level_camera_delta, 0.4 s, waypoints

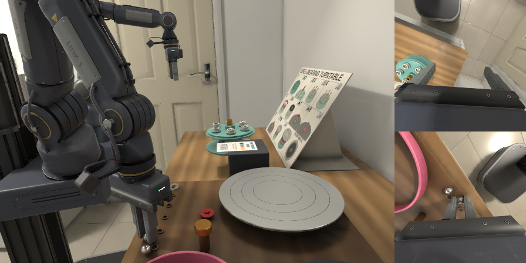R -120 302 395, 0 100 0, -81 0 59, 16. L -106 62 1107, 0 100 0, -20 0 98, 110. Base. Camera 329, -2 28 96, 100 8 0

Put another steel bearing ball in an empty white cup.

R510470532500501500484 L500500500500500500500 B500500500
